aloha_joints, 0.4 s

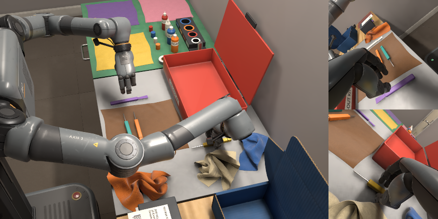R joints 67 36 -53 49 107 -76 -75, 686 -158 23, 3 3 -100, -2 100 3, 25, tips 17 26 123, 25 68 124, 6 68 124, -13 40 67. L joints 22 60 -21 130 91 -78 -36, 434 135 80, 1 -1 -100, 2 100 -1, 18, tips 17 -29 123, 25 -64 125, 6 -64 124, -13 -40 67. Torso joints 581. Base. Camera 300 -844 971, 20 67 -72, 96 -28 1
[0.379, 1.044, -0.368, 2.270, 1.596, -1.359, -0.633, 0.19, 0.017, -0.029, 0.123, 0.025, -0.064, 0.125, 0.006, -0.064, 0.124, -0.013, -0.040, 0.067, 1.161, 0.635, -0.917, 0.852, 1.865, -1.324, -1.316, 0.26, 0.017, 0.026, 0.123, 0.025, 0.068, 0.124, 0.006, 0.068, 0.124, -0.013, 0.040, 0.067, 0.581, 0.000, 0.000, 0.000]

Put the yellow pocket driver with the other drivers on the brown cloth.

[0.379, 1.044, -0.368, 2.270, 1.596, -1.358, -0.633, 0.19, 0.017, -0.029, 0.123, 0.025, -0.064, 0.124, 0.006, -0.064, 0.124, -0.014, -0.041, 0.066, 1.157, 0.623, -0.916, 0.833, 1.861, -1.321, -1.329, 0.26, 0.017, 0.026, 0.123, 0.025, 0.068, 0.125, 0.006, 0.067, 0.125, -0.013, 0.040, 0.067, 0.581, 0.000, 0.000, 0.000]
